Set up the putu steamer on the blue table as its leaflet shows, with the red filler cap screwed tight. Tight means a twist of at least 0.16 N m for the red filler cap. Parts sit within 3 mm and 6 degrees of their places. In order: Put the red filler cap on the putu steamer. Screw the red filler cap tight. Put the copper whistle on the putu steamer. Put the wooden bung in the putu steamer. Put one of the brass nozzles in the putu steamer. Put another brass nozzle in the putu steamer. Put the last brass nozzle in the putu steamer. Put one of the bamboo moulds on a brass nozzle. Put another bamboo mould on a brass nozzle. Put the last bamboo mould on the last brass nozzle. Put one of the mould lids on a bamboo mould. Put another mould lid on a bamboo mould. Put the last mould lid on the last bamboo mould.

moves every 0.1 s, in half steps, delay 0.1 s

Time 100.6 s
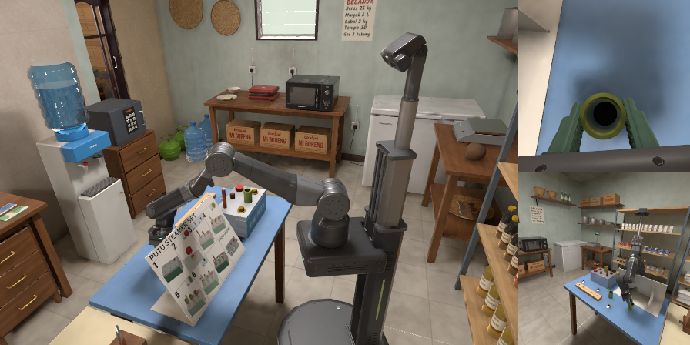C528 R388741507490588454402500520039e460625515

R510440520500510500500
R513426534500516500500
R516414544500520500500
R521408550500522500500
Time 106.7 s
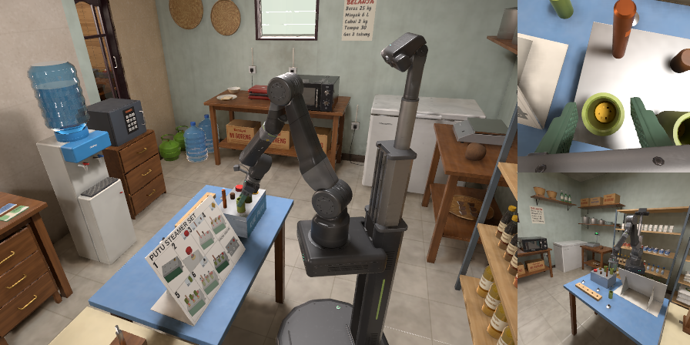C528 R468707571453588503507500600055e520570537

R472418501500474500500
R446422504500466500500
R421448506500460500500
R406478503500458500500
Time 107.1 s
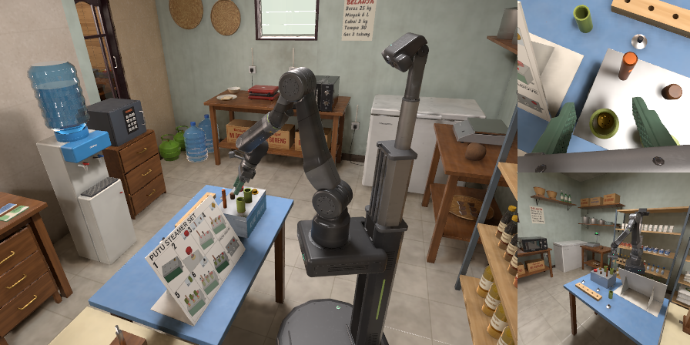C528 R462690571453588494487500599059e529565530

R398504500500456500500
R399522496499454502500
R405536492499454502500
R411544487499454502500
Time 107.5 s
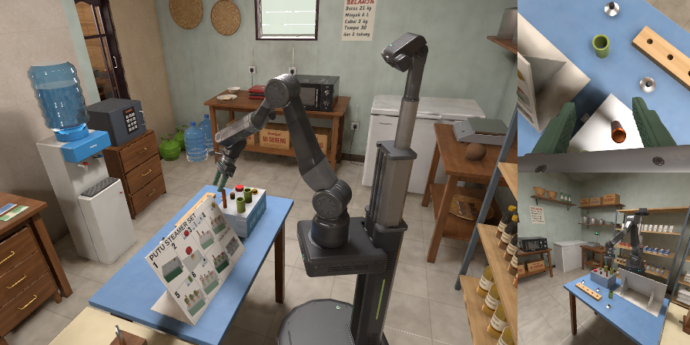C528 R441689572459589479455500589059e514572537

R418554481499456502500
R426564476500456500500
R437572467502458501500
R450580463501460503500
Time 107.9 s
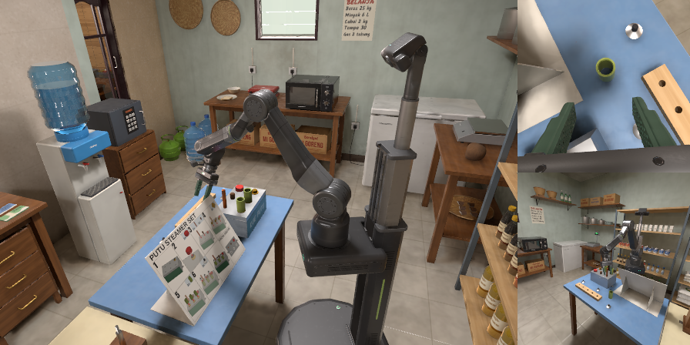C528 R422701568469589466427501568059e495588543

R464584464499464502500
R473584469499470502500
R483566477499478502500
R490544486500486500500
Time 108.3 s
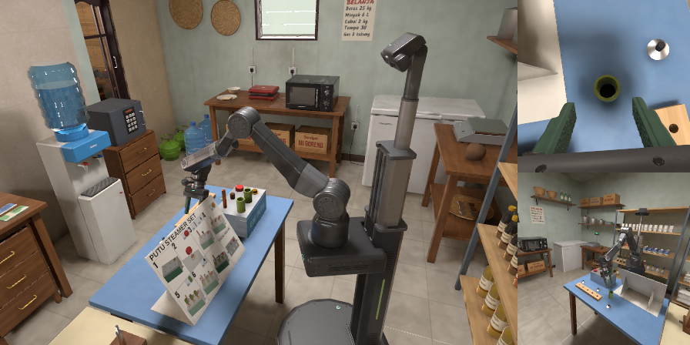C528 R412720561479588458411500545059e480604545

R496520492
R499506496
hold
hold
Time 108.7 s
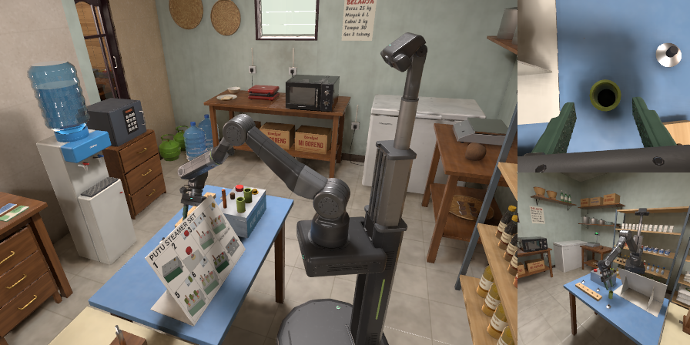C528 R411727559482588457408500540059e476609545

hold
hold
R503496499
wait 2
R503498499
hold
R501502496
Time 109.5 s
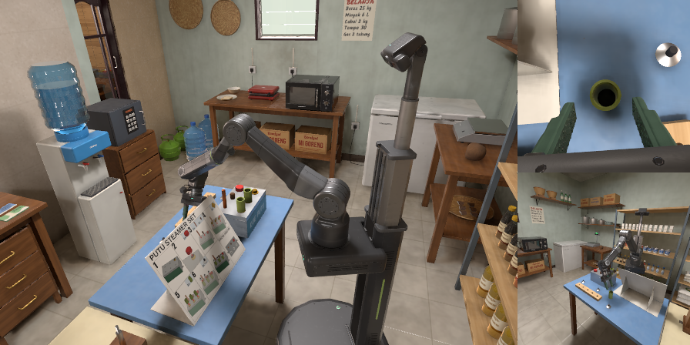C528 R411726559482588457408500540059e476609545

R495528483
R487554472501500503500
R488560474
R495550485
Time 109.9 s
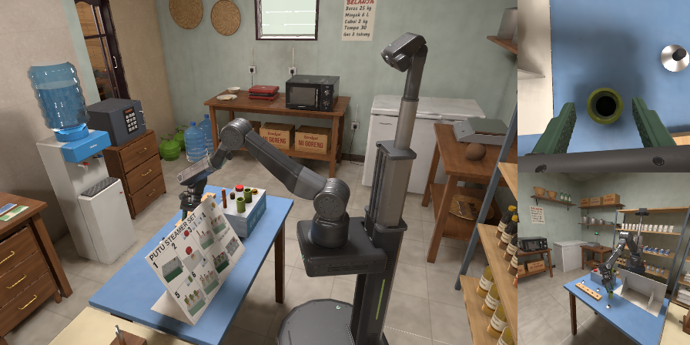C528 R409734555481588457408499540059e473613544

R500534494500500500500
R501518496
R503506499
R503500499
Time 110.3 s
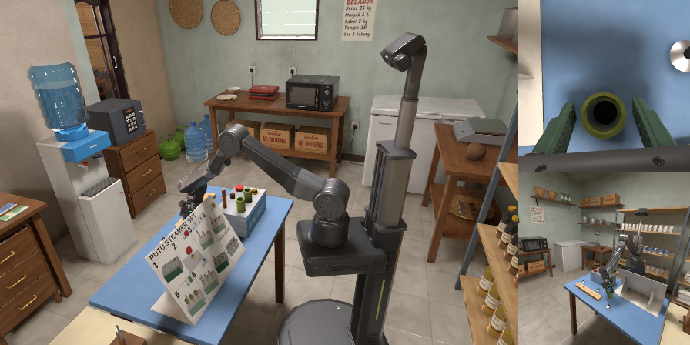C528 R408741554481588457408500540059e470618544

hold
hold
R501498498500500500460
R501498498500500500460
R503498499500500500460
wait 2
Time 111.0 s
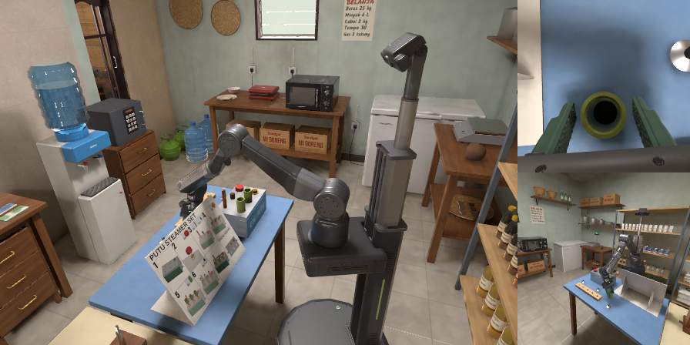C528 R408741554481588457408500540048e470618544

R501498498500500500461
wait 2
R503490499
R503478499
R504458501
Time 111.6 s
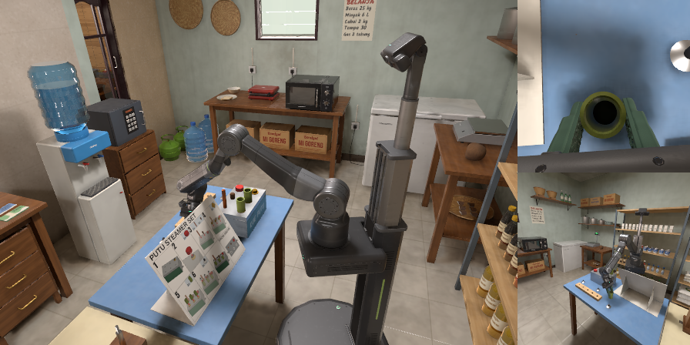C528 R408741554481588457408500540039e470618544

R506440506
R513426517500504500500
R520414533500508500500
R528412548500514500500
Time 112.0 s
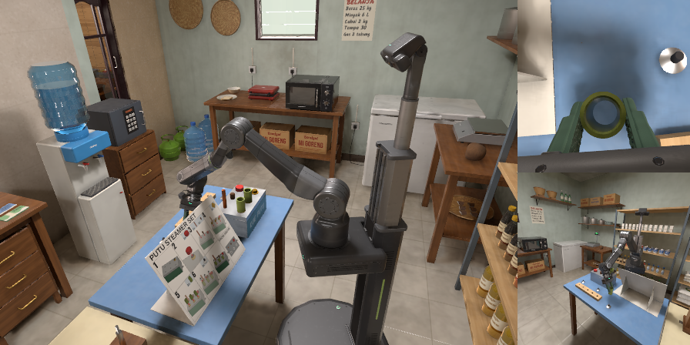C528 R410729556480588457409500541039e475610544

R535418557500522500500
R537428562500532500500
R540438565500542500500
R540448565500546500500
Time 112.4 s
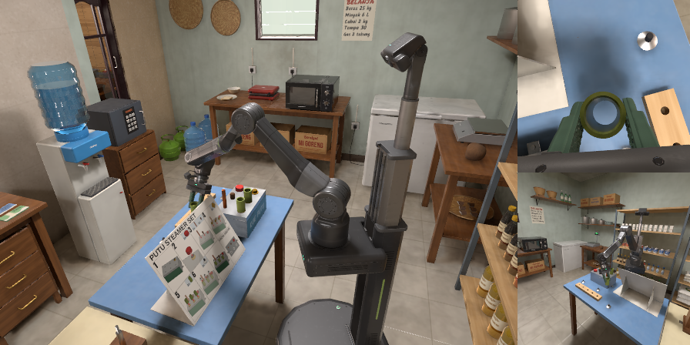C528 R416711569473588461417500556039e487597547

R541456563500546500500
R542464562500546500500
R544468560500546500500
R546472557500546500500
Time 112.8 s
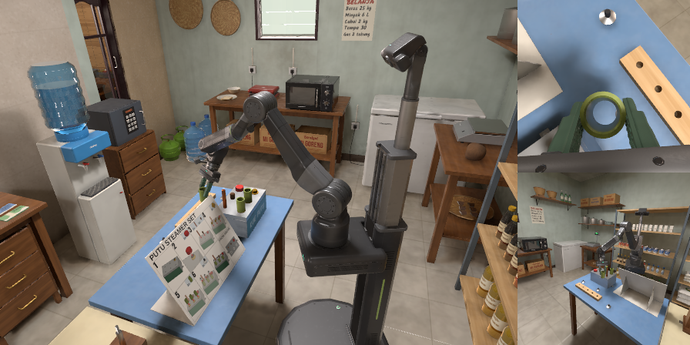C528 R425701583461588473442500582039e498588549

R548476555501546498500
R552478557501548498500
R555480555502548501500
R559484555502546501500
